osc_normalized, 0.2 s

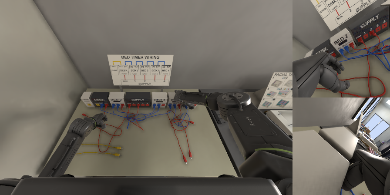R 581 -326 52, 11 -7 -99, 11 -99 8, 30, tips 13 18 104, 18 61 104, 3 59 105, -11 59 102, -23 61 92. L 402 261 121, 3 -14 -99, -99 -17 0, 28, tips 13 -19 104, 17 -60 105, 3 -59 105, -11 -60 102, -23 -62 91. Base. Head 0 50. Camera 130 0 705, 64 0 -77, 0 -100 0

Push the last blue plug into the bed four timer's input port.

[-0.015, -0.018, 0.072, 0.006, -0.004, 0.056, 0.29, -0.006, 0.003, -0.003, 0.000, 0.000, 0.000, 0.000, 0.000, 0.000, 0.000, 0.000, 0.000, 0.000, 0.000, 0.000, 0.000, 0.000, 0.000, 0.000, 0.000, 0.000, 0.32, 0.000, 0.000, 0.000, 0.000, 0.000, 0.000, 0.000, 0.000, 0.000, 0.000, 0.000, 0.000, 0.000, 0.000, 0.000, -0.001, 0.000, -0.001, 0.000, 0.000]
